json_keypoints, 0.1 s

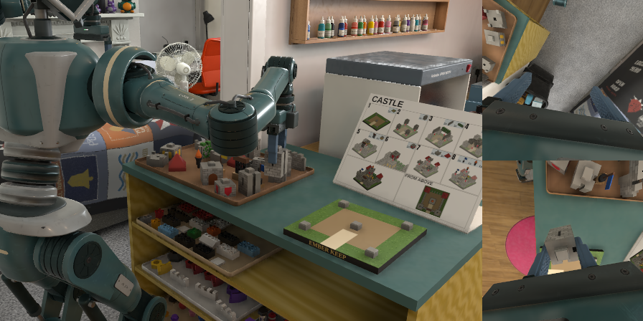R 225 -506 955, 1 0 -100, 100 -6 1, 44. L 478 233 1102, 0 0 -100, 0 100 0, 110. Base. Camera -820 -830 1322, 88 35 -33, 38 -93 2
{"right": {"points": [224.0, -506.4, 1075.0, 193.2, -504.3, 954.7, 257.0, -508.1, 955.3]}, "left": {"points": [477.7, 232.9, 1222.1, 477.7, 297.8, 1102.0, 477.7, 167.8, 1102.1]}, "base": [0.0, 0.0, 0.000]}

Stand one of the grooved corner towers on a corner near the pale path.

{"right": {"points": [191.1, -549.6, 1072.8, 162.7, -544.9, 952.7, 220.2, -556.0, 952.9]}, "left": {"points": [477.8, 233.1, 1221.8, 477.7, 298.0, 1101.8, 477.8, 168.0, 1101.9]}, "base": [-0.2, -0.1, 0.000]}
